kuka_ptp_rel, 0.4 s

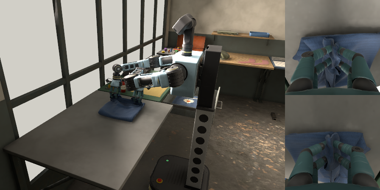R joints 74 13 -81 54 -95 76 -50, 587 -47 801, 1 23 -97, -3 -97 -23, 3, tips 19 -12 128, 19 7 127, -19 9 128, -19 -9 129. L joints 73 -1 -92 83 72 -100 -6, 392 -44 801, 0 23 -97, 0 97 23, 1, tips 18 11 128, 19 -7 127, -19 -7 128, -19 11 129. Torso joints 637. Base. Camera -146 1358 1512, 31 -86 -40, -94 -35 3

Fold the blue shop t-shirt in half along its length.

R: PTP_REL {A1 -1.36, A2 0.88, A3 0.39, A4 -0.21, A5 0.45, A6 -1.67, A7 -1.71}
R: GRIP(0.0)
L: PTP_REL {A1 -0.80, A2 -2.17, A3 -1.09, A4 -3.14, A5 -0.74, A6 0.27, A7 -0.49}
L: GRIP(0.0)
